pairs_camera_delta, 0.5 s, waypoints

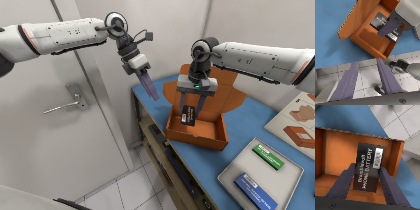R 137 35 502, 0 75 66, -97 -17 19, 56. L -18 -43 480, 41 73 54, 44 36 -82, 44. Base. Camera 1332, 0 -75 -67

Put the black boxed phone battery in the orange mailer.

R: position x=+2 y=+61 z=+60 rotation rx=+0.0 ry=+0.0 rz=+0.1 grip=-3 | L: position x=+1 y=+0 z=+0 | base forward=+0 left=+0 turn_left=+0.0
